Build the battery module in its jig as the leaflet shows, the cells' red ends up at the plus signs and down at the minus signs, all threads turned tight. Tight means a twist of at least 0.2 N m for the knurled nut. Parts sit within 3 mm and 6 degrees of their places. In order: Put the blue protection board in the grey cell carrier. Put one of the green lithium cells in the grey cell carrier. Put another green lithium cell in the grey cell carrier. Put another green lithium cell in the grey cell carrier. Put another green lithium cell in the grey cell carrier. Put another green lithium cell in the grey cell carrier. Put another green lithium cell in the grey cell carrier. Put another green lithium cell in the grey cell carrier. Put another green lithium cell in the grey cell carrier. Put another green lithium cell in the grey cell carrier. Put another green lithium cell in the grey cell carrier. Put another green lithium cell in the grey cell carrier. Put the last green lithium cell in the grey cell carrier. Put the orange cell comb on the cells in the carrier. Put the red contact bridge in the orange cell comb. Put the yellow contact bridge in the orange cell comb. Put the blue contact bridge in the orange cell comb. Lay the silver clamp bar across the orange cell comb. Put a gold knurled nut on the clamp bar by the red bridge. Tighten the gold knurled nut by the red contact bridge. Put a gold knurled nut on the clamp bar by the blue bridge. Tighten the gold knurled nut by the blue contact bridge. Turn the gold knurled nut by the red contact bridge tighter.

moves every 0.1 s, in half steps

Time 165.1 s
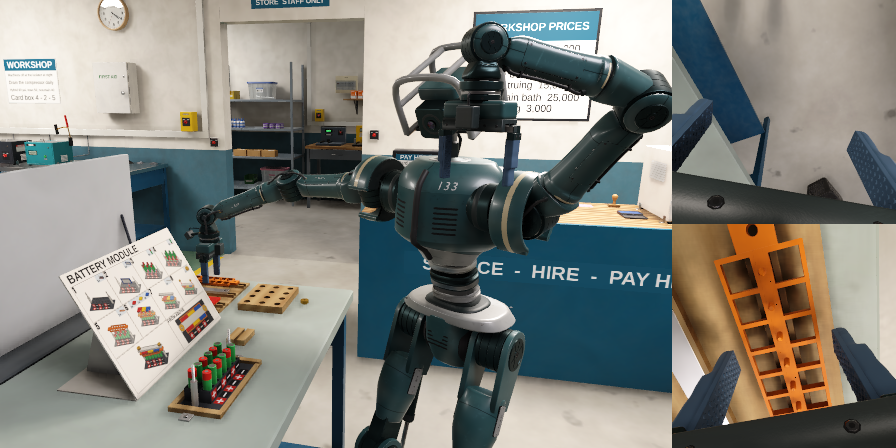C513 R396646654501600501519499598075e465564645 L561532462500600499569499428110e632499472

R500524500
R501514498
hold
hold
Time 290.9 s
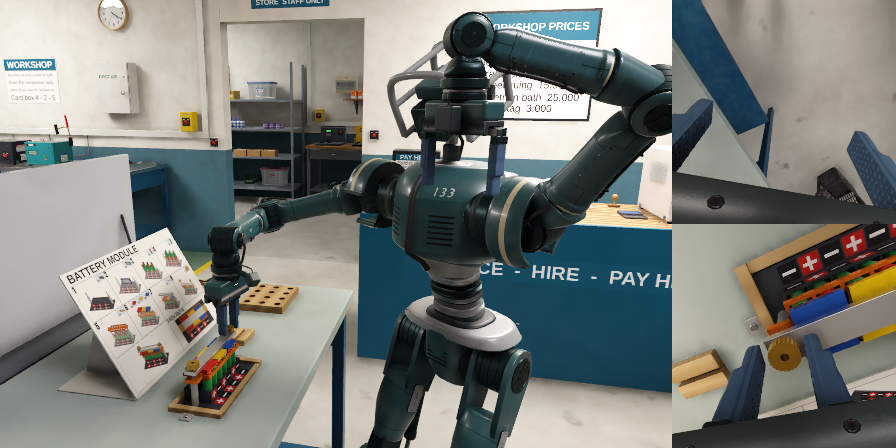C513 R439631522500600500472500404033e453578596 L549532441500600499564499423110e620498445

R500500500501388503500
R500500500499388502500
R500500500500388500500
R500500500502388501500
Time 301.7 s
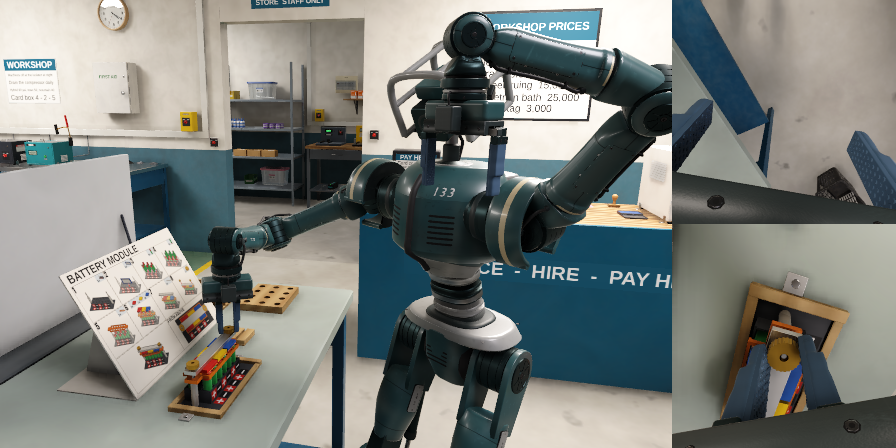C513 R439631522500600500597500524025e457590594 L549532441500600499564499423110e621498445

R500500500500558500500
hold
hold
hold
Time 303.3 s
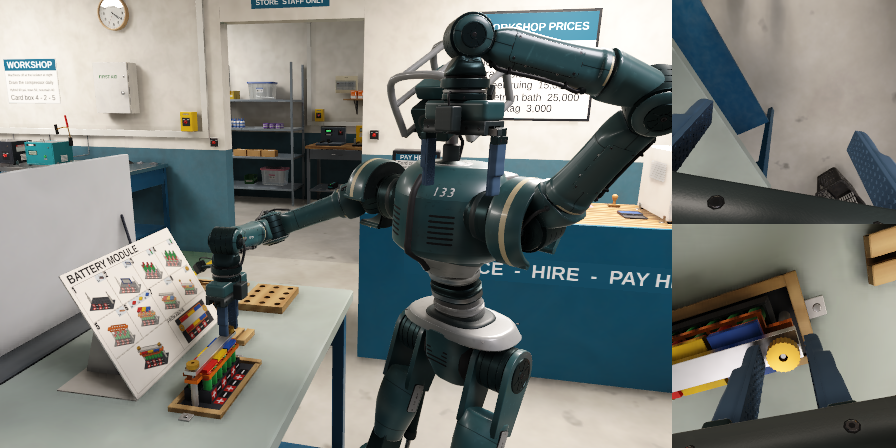C513 R439631522500600500519500598033e455586595 L549532441500600499564499423110e621498445

R500498500502392501500
R500500500502394501500
R500500500500392500500
R500500500500392500500
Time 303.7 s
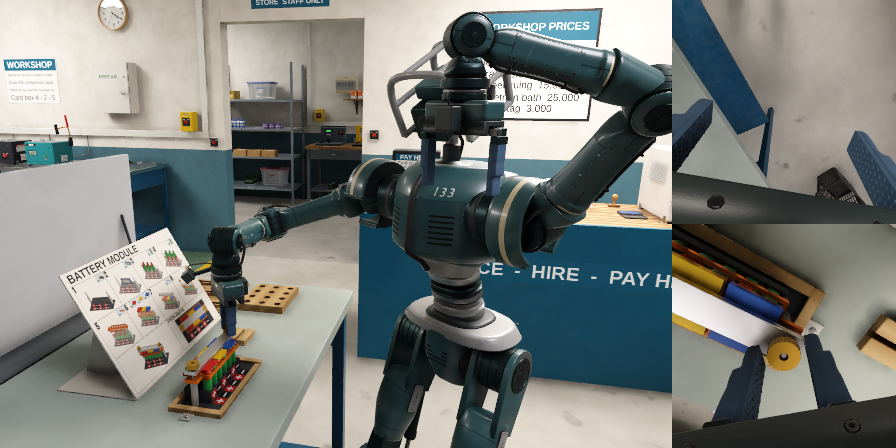C513 R439631522500600500443500582033e454584595 L549532441500600499564499423110e621498445

R500500500499392502500
R500500500499392502500
R500500500502416501467
R500500500502458501500
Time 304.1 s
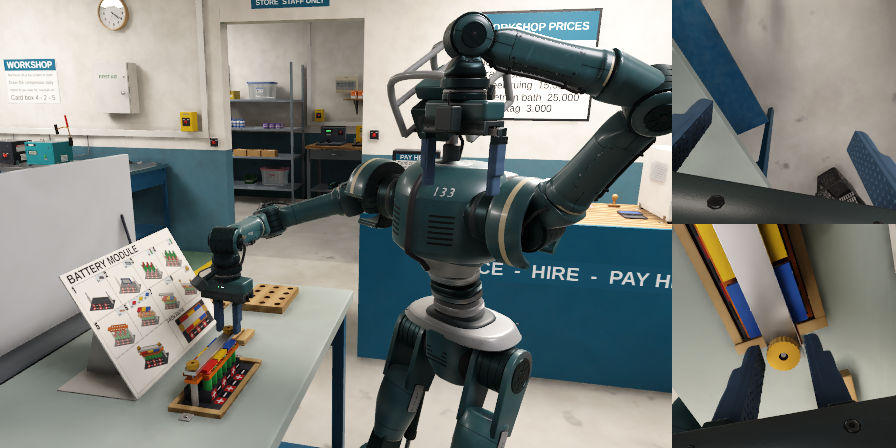C513 R439631522500600501404500529029e454581595 L549532441500600499564499423110e621498445

hold
hold
hold
hold
R500500500498522499500
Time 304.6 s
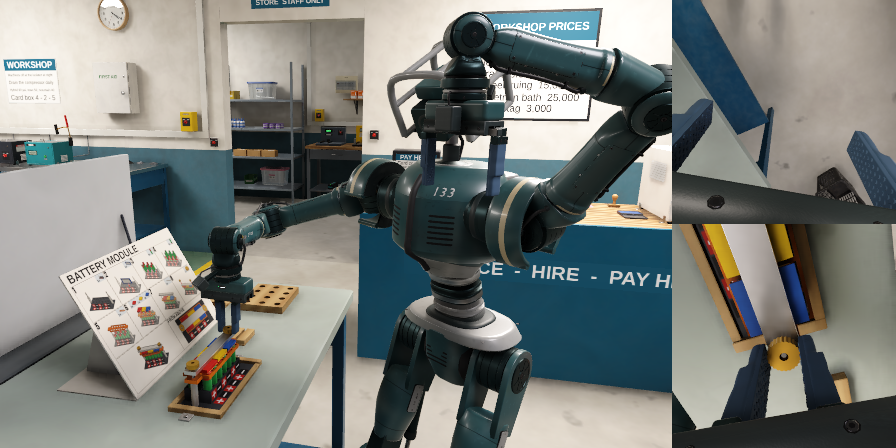C513 R439631522500600500404500528024e454581595 L549532441500600499564499423110e621498445

R500500500498558499500
R500500500500586500500
R500500500500592500500
R500500500500572500500
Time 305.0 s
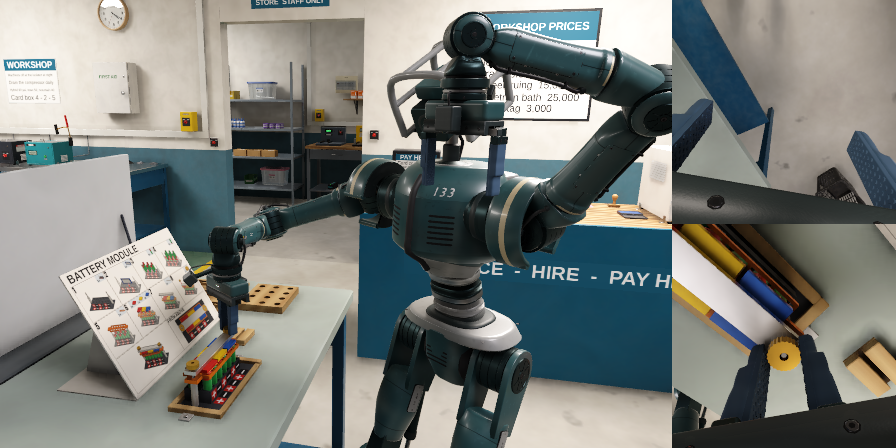C513 R439631522500600500435500576025e454583595 L549532441500600499564499423110e621498445

R500500500500538500500
hold
hold
R500500500498540499500
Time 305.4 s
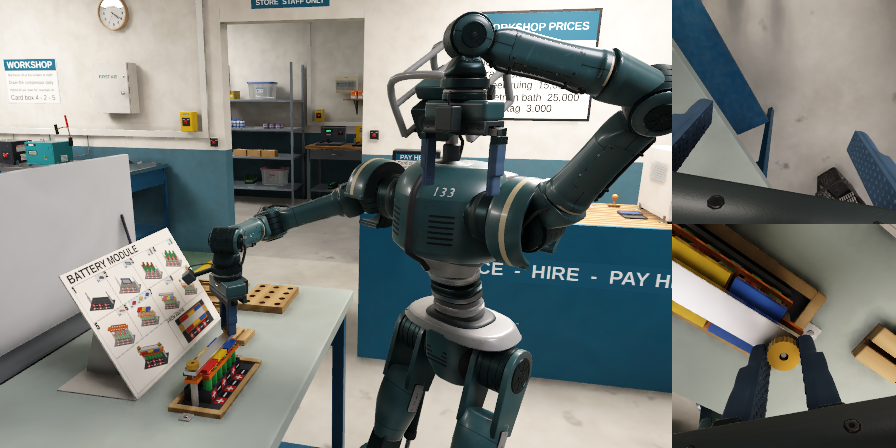C513 R439631522499600500446499584025e454583595 L549532441500600499564499423110e621498445

R500500500499578497500
R500500500501592498500
R500500500500588500500
R500500500500556500500
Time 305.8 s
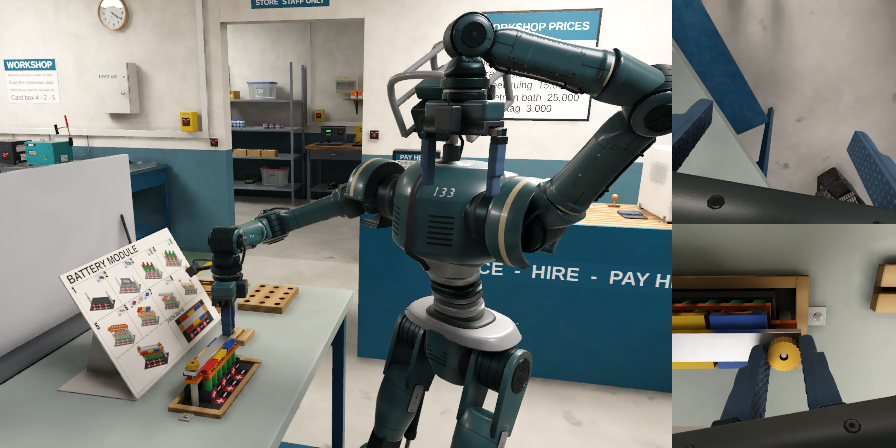C513 R439631522500600500505500600025e455585595 L549532441500600499564499423110e621498445

R500500500500522500500
hold
hold
R500500500500500500510
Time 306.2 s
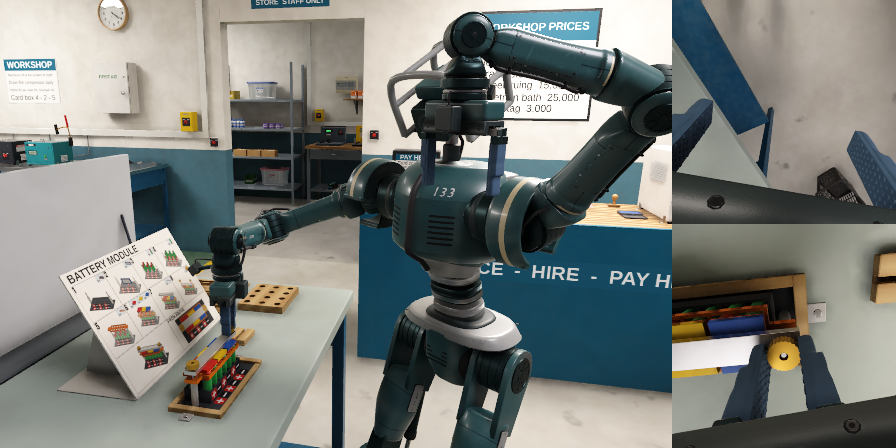C513 R439631522500600500509500600024e455586594 L549532441500600499564499423110e621498445

R500500500500500500509
hold
hold
R500498500
R500484500500498500500
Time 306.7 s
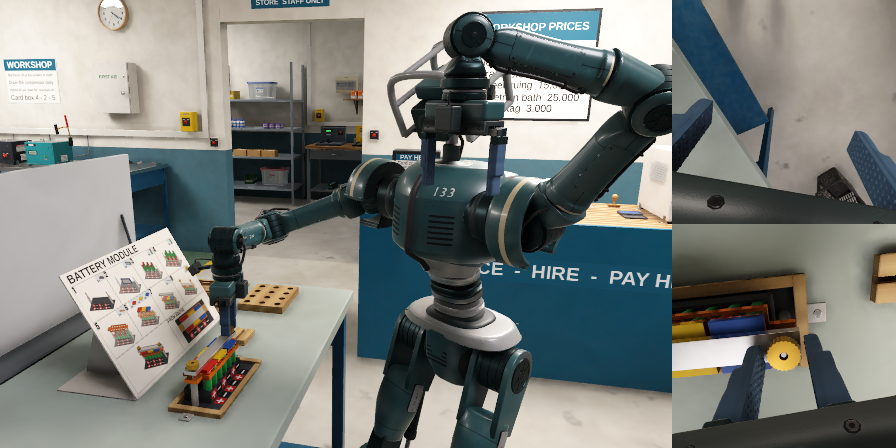C513 R439631522500600501509499600033e455586594 L549532441500600499564499423110e621498445

R500468496500494500500
R495466481500474500500
R492474465500450500507
R490486458500428500500
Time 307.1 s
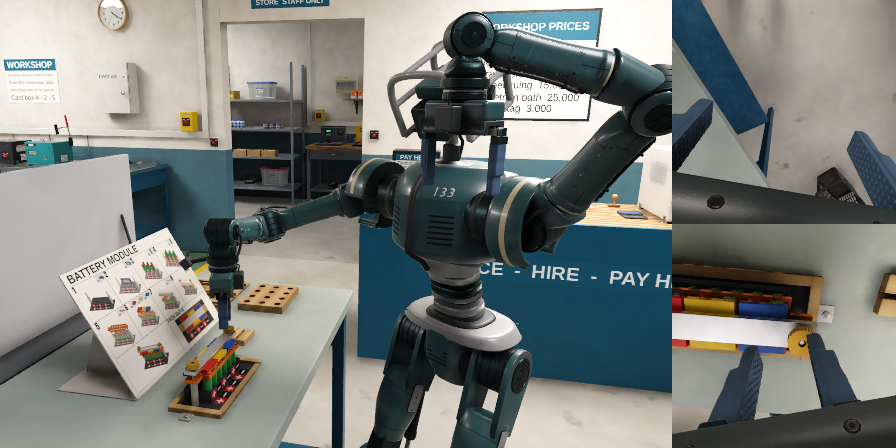C513 R438625517500600500482500598040e453583590 L549532441500600499564499423110e621498445

R491490456500412500500
R491492456499406502500
R491494456499404502500
R491496456499406502500
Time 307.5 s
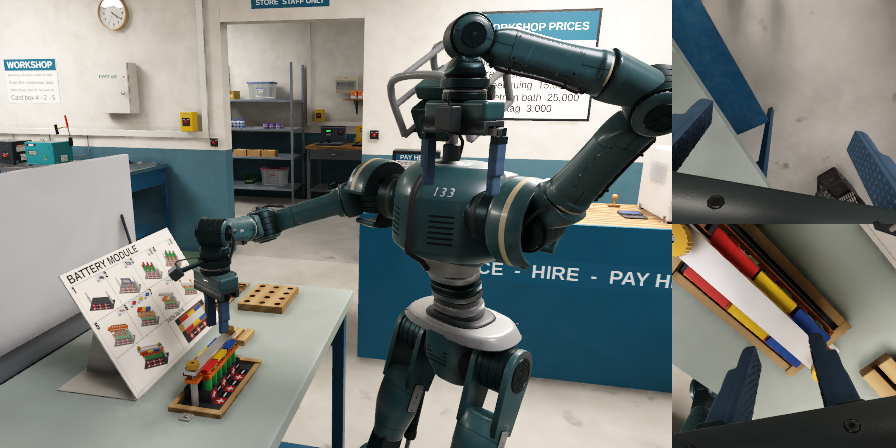C513 R436623507500600500423500564040e452581581 L549532441500600499564499423110e621498445

R491496456500406500500
R491496456500404500500
R491496456499404502500
R491498456499404502500
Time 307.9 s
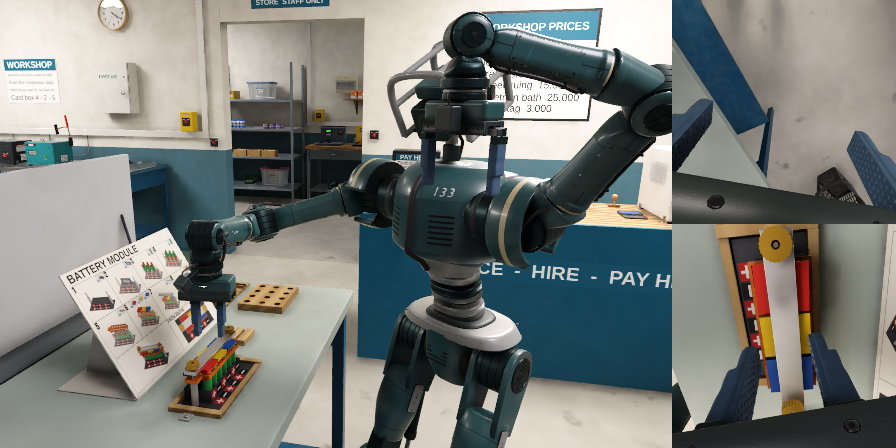C513 R434622498500600500400500499040e451578571 L549532441500600499564499423110e621498445

R491498456500404500500
R491500456500404500500
R491500456499406502500
R489502455499408502500
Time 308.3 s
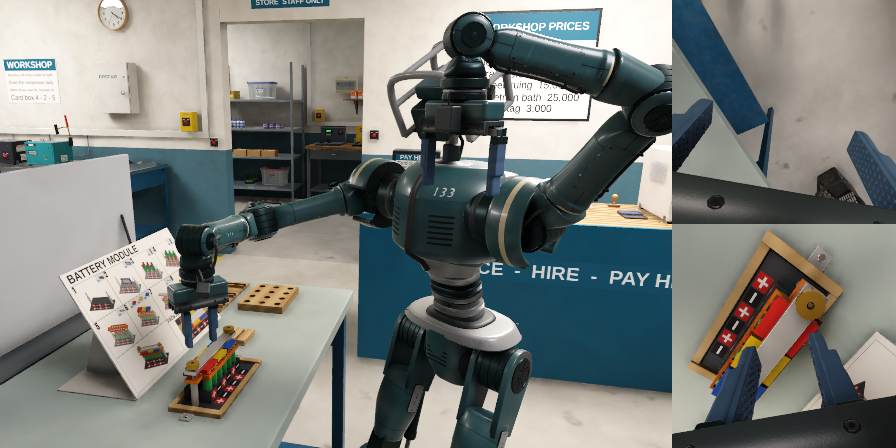C513 R432622488501600500425501434040e452574561 L549532441500600499564499423110e621498445

R491506456501412503500
R492512460501434503500
R494514470500460500500
R496510483500482500500
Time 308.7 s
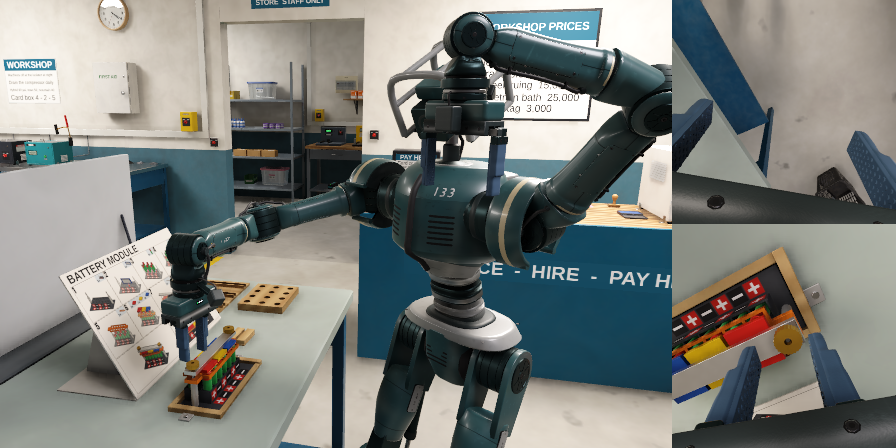C513 R431625481501600501458501409040e455572552 L549532441500600499564499423110e621498445

hold
hold
hold
R498514499
R496526499
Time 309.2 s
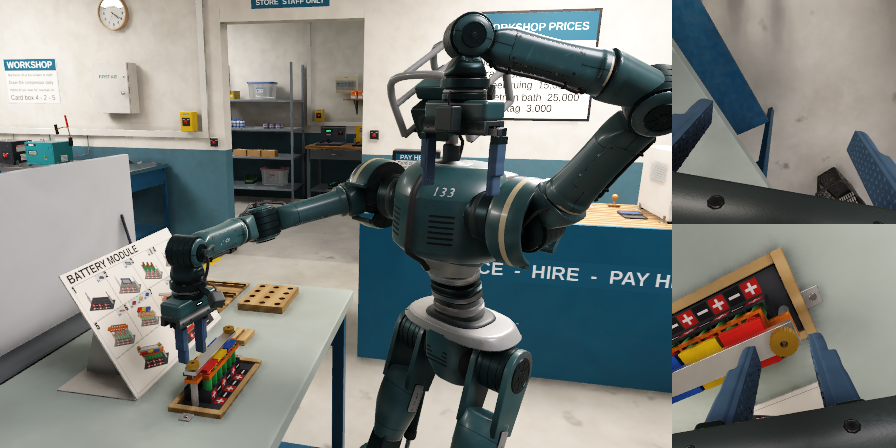C513 R430626480500600501459501409040e455573551 L549532441500600499564499423110e621498445

R498530499
R500524500499500502460
R499514502
R499504502
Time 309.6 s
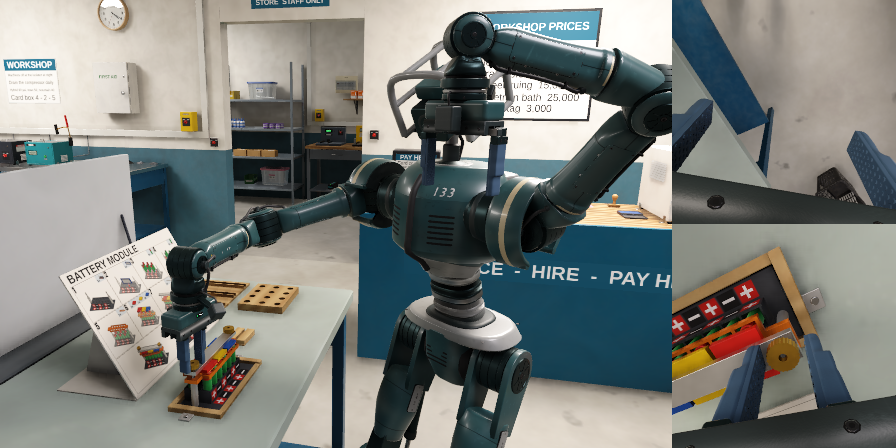C513 R430631480499600501459501409029e456575550 L549532441500600499564499423110e621498445

hold
hold
hold
R501500498500508500500
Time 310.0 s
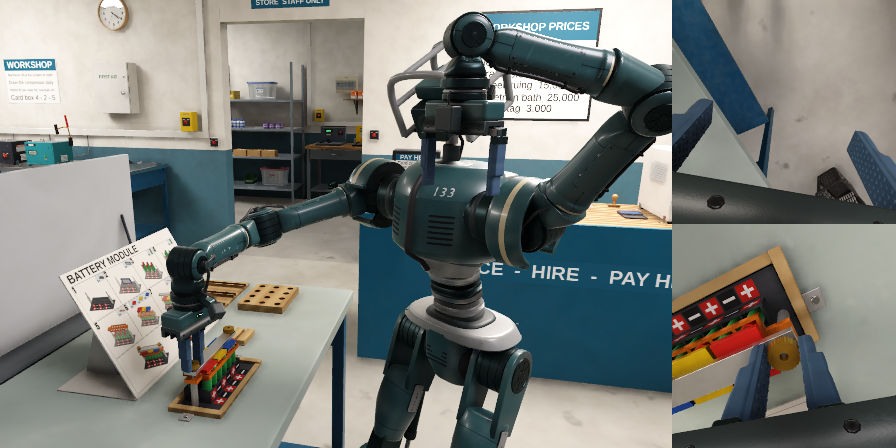C513 R430631481499600501459501409024e456575551 L549532441500600499564499423110e621498445

R501500498500546500500
R501500498498588499500
R500500500498608499500
R498500499498610499500
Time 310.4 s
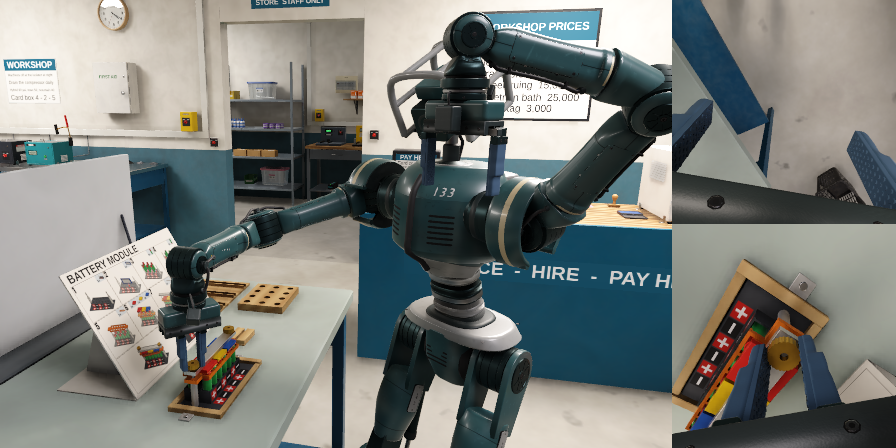C513 R430631481500600501413500451024e456576550 L549532441500600499564499423110e621498445

R498500499500612500500
R498500499500614500500
R501500498499614502500
R500500500499604502500e504516500
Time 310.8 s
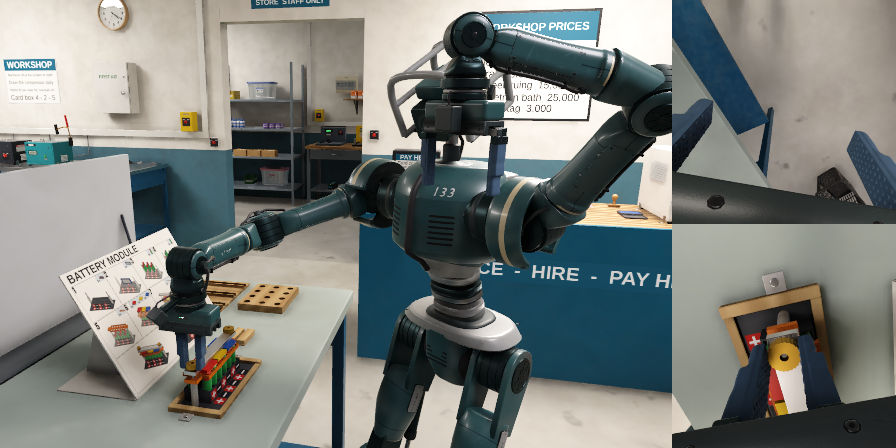C513 R430631480499600501405499530024e456577550 L549532441500600499564499423110e621498445

R500500500498566499500
R500500500500526500500
R500500500500506500500
hold
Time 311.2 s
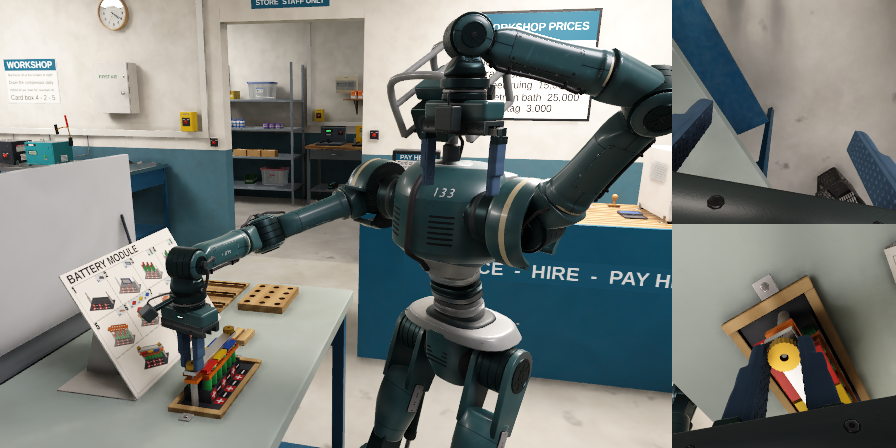C513 R430631480500600501412499548024e457579550 L549532441500600499564499423110e620498445

R500500500500508500500
R500500500500540500500
R500500500500574500500
R500500500500590500500
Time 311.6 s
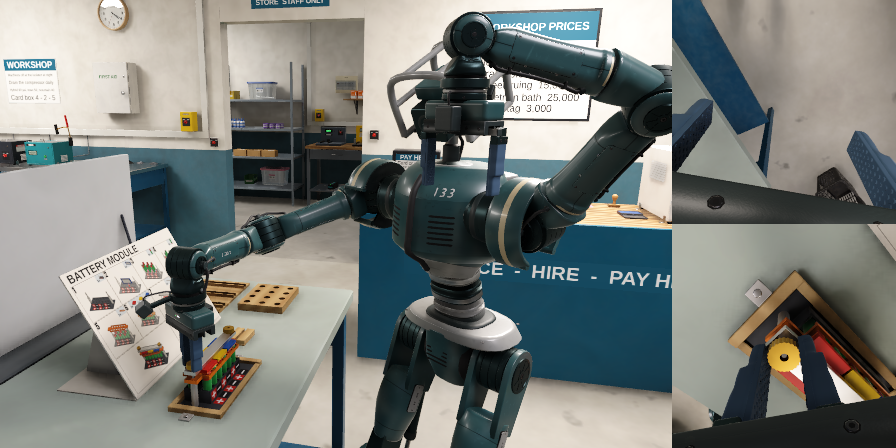C513 R430631480500600501435499576024e457579550 L549532441500600499564499423110e620498445

R500500500500588500500
R500500500500556500500
hold
hold
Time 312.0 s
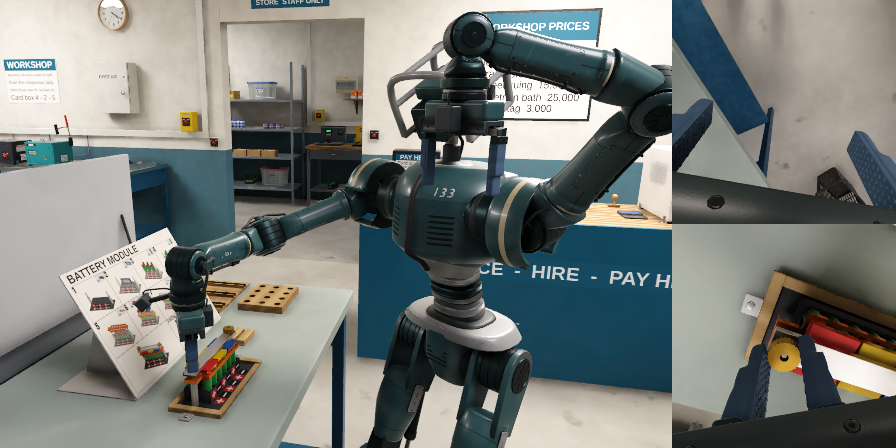C513 R430631480500600501463499593024e458580549 L549532441500600499564499423110e620498445

R500500500500502500500
hold
R500500500500508500500
R500500500500540500500
R500500500500574500500
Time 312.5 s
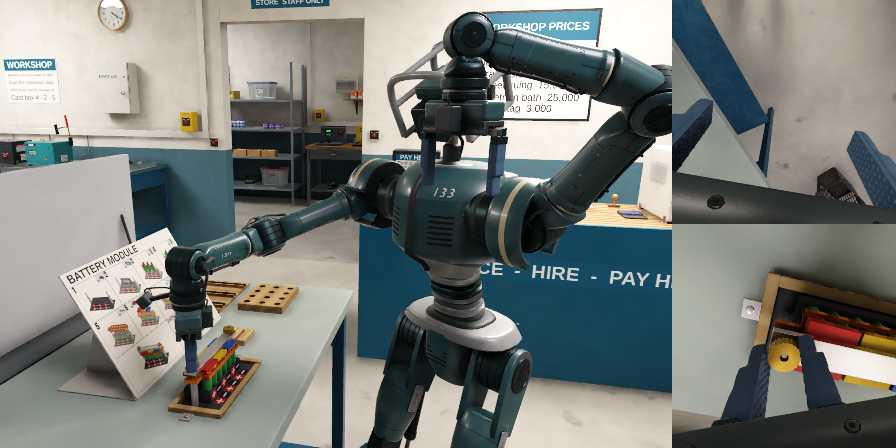C513 R430631480500600501482499598025e458580549 L549532441500600499564499423110e620498445

R501500498499590502500
R501500498497586501500
R501500498498556499500
R501500498
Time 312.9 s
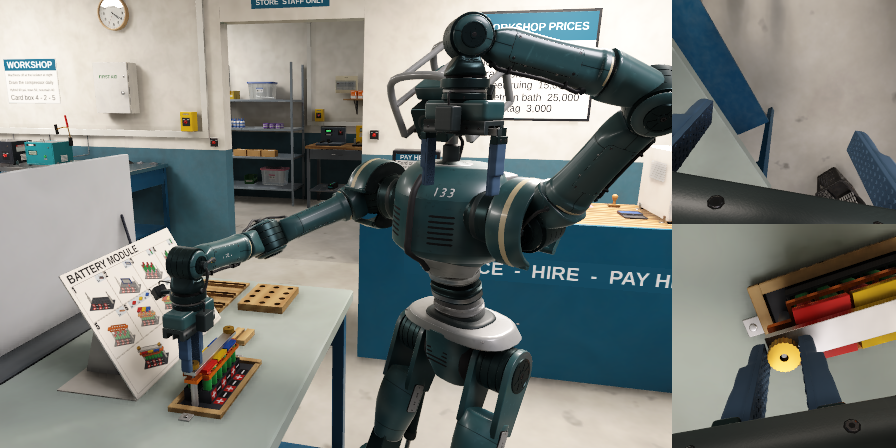C513 R430631481500600501531499595025e458582549 L549532441500600499564499423110e620498445

hold
hold
R501500498500500500510
R501500498500500500509
hold
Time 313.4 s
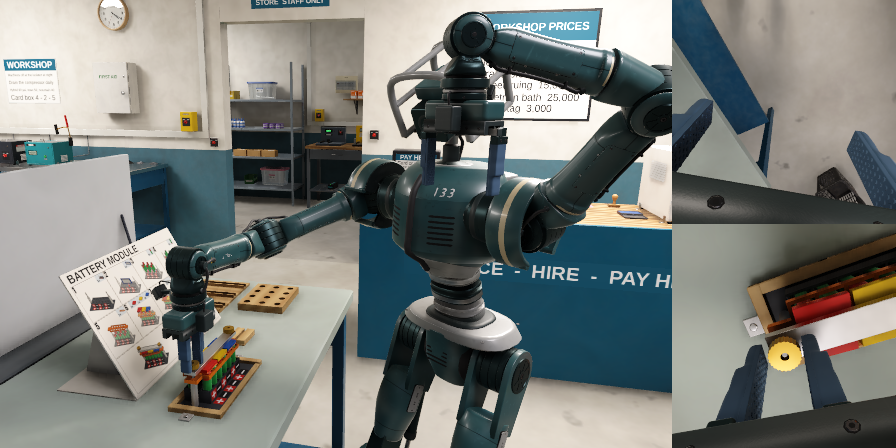C513 R430631480500600501531499595033e458582549 L549532441500600499564499423110e620498445

hold
R499490502
R501474503
R511456511500496500500
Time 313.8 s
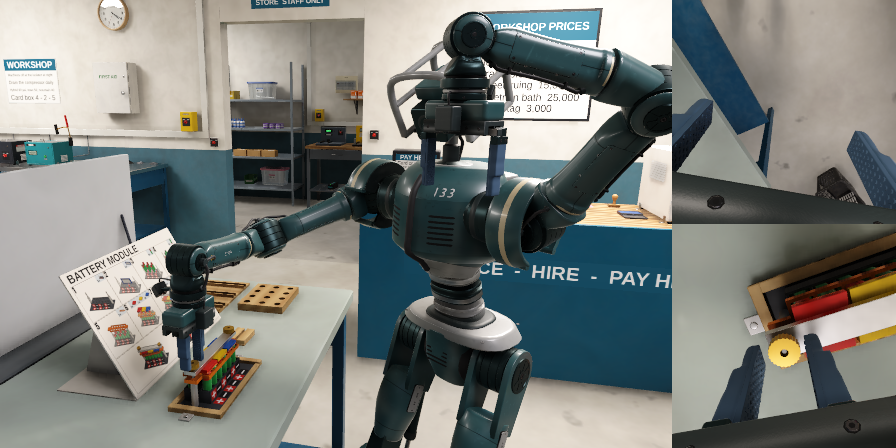C513 R430629481500600501531499595033e458581549 L549532441500600499564499423110e620498445

R525444525500488500500
R539436543500478500500
R550436554500470500500e472474566
R556438560498466499500e468454571
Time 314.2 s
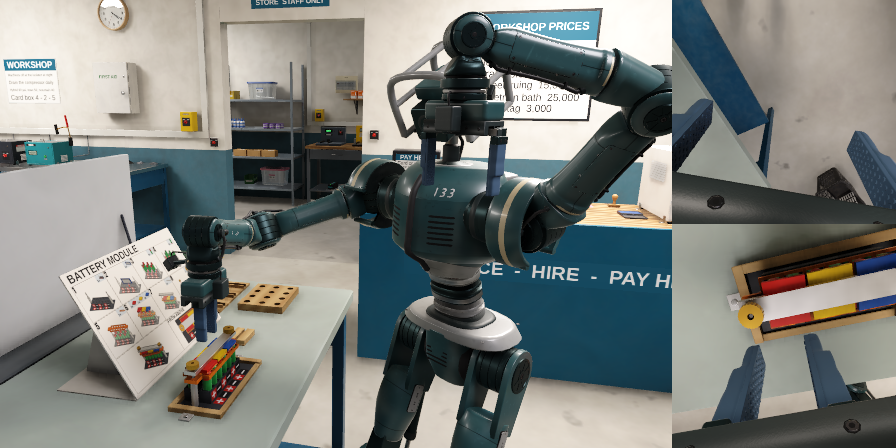C513 R438616488499600500517500599033e453577559 L549532441500600499564499423110e620498445

R557442558501468498500e473442571
R549452551501474498500e480442557
R537464538501482498500e489456541
R523478524e494468528
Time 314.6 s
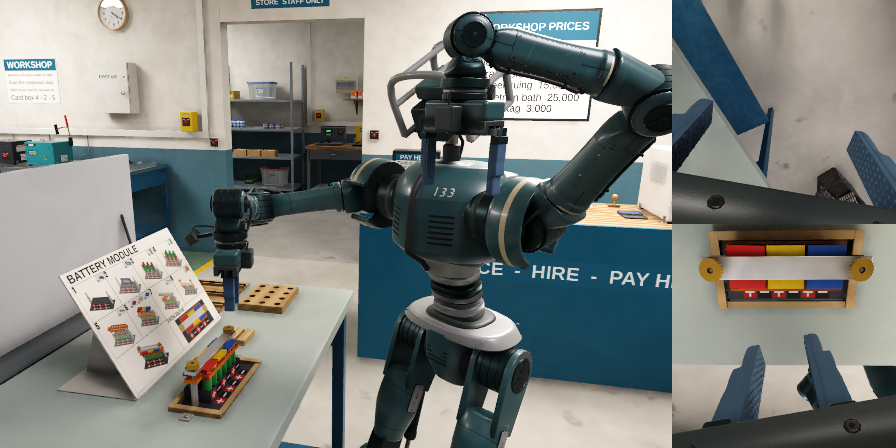C513 R448605499499600500498500600033e449566572 L549532441500600499564499423110e620498445

Re498486512
hold
R500500500
hold
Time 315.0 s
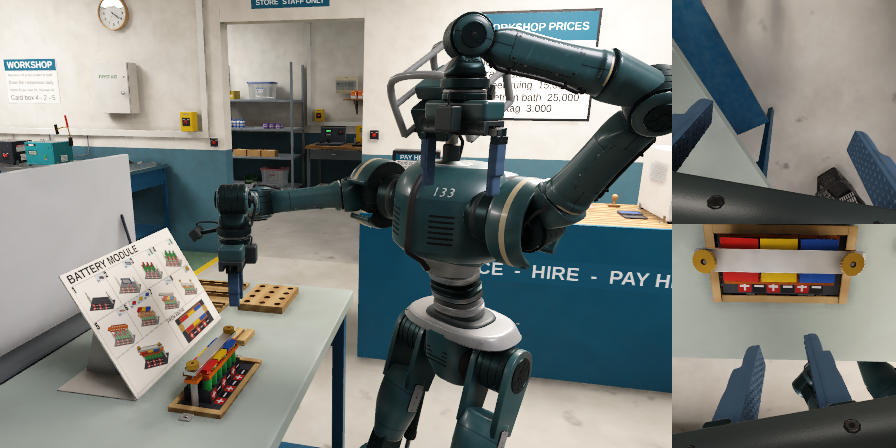C513 R449604500500600500497500600033e449565573 L549532441500600499564499423110e620498445

hold
hold
hold
hold
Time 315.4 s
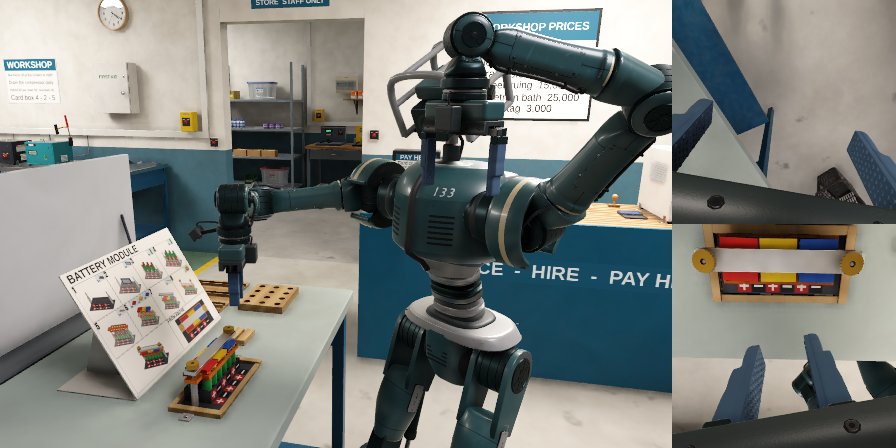C513 R449604500500600500497500600033e449565573 L549532441500600499564499423110e621498445

hold
hold
hold
hold
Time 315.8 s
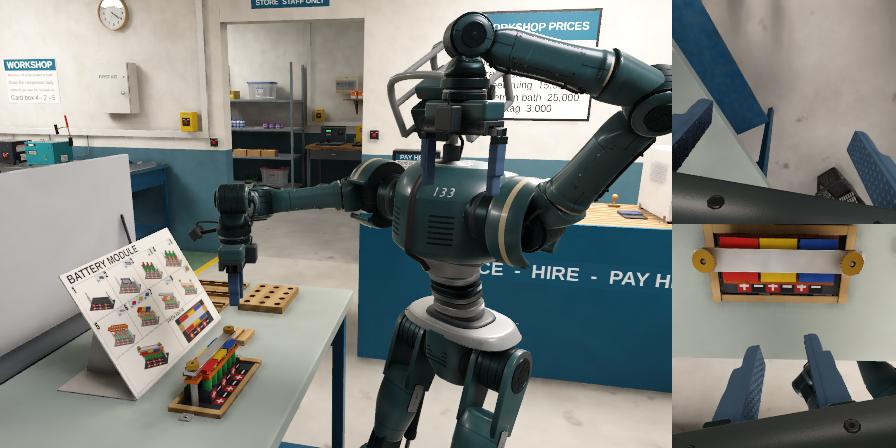C513 R449604500500600500497500600033e449565573 L549532441500600499564499423110e621498445

done
